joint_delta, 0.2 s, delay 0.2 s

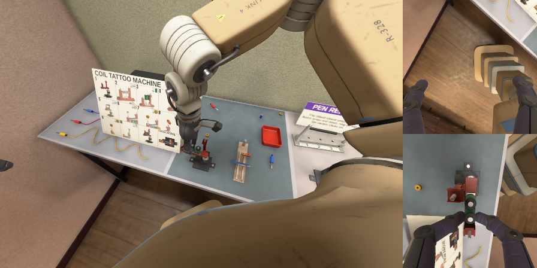R joints 118 6 -110 111 -64 19 54, 324 -93 959, 0 0 -100, -78 63 0, 12, tips 0 -14 145, 0 14 146. L joints 163 38 -124 118 -82 54 -113, 283 300 1165, 0 0 -100, 0 -100 0, 126, tips 0 75 146, 0 -74 147. Torso joints 496. Base. Camera 89 -27 1356, 55 -23 -81, -38 -92 0

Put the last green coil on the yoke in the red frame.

R493500496501502492500488t500509496i500485494 B500500500
